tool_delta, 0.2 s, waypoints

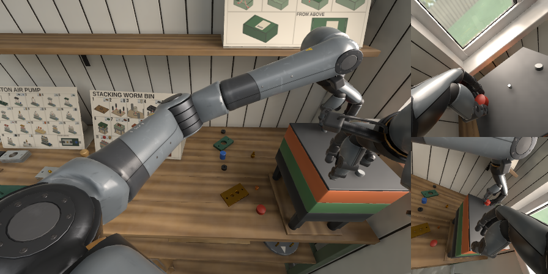R 265 274 216, 0 100 1, 50 -1 87, 24, tips 16 26 124, 25 67 124, 6 67 125, -13 40 66. L 363 295 390, 0 100 -1, -100 0 1, 23, tips 17 -26 123, 25 -64 125, 6 -66 124, -14 -42 57. Base. Head 30 42. Camera 614, 0 67 74, 100 0 0

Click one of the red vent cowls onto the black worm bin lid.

R500500500500500500499t500499500i500501500m500500500r500500500 L499501508499500500486t504470489i499516495m500515494r500501500 B500500500
